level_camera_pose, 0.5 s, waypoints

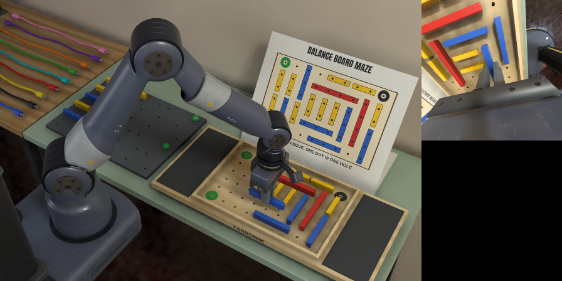R 121 1039 907, -1 100 -1, -56 -1 -83, 11. Base. Camera 1130, -1 68 73, 100 2 0
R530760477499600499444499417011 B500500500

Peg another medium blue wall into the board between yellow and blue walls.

R530763477499600499444499417000
